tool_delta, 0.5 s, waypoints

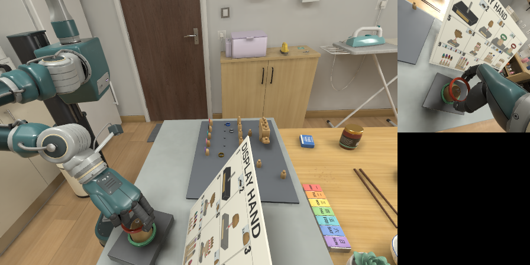R -186 410 282, -1 100 0, 87 1 -49, 63, tips 15 8 124, 23 86 125, 7 86 125, -10 43 56, -22 42 51. Base. Camera 513, -5 55 83, 100 9 0

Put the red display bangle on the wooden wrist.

R502499546500501500486t501512499i499494500m500495499r500500500l500500500 B500499500
